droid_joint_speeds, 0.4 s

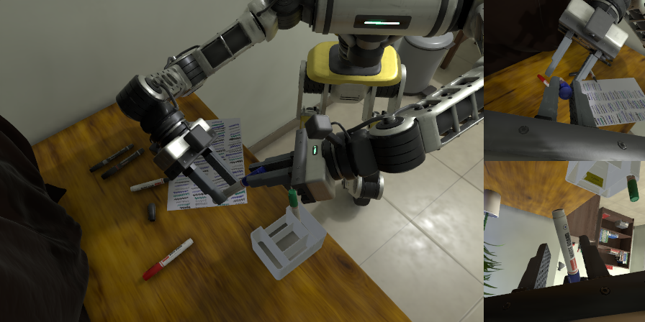R joints 58 51 -21 83 -81 85 116, 549 -282 265, 43 71 -56, -90 26 -36, 40. L joints 108 -7 -106 44 -14 46 112, 544 -226 312, 5 -90 -44, -99 1 -13, 15. Torso joints 331. Camera 816 -174 766, -54 -15 -83, -15 99 -7

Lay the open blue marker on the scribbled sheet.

[0.00, -0.02, -0.02, -0.01, -0.02, -0.02, -0.01, 0.64, 0.00, 0.00, 0.00, 0.00, 0.00, 0.00, 0.00, 1.00, 0.000]
